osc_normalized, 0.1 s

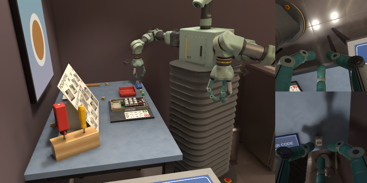R 198 -484 916, -7 -11 -99, -87 -47 11, 31, tips 0 -23 147, 20 12 147, -20 11 146. L 342 383 1049, 0 0 -100, 17 99 0, 25, tips 0 20 147, 18 -10 147, -18 -10 147. Base. Camera 1148 978 1446, -51 -79 -35, -83 55 -4

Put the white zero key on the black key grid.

[-0.004, 0.000, -0.042, 0.000, 0.000, 0.000, 0.57, 0.000, 0.000, 0.000, 0.000, 0.000, 0.000, 0.000, 0.000, 0.000, 0.000, 0.000, 0.000, 0.000, 0.000, 0.000, 0.65, 0.000, 0.000, 0.000, 0.000, 0.000, 0.000, 0.000, 0.000, 0.000, 0.000, 0.000, 0.000]
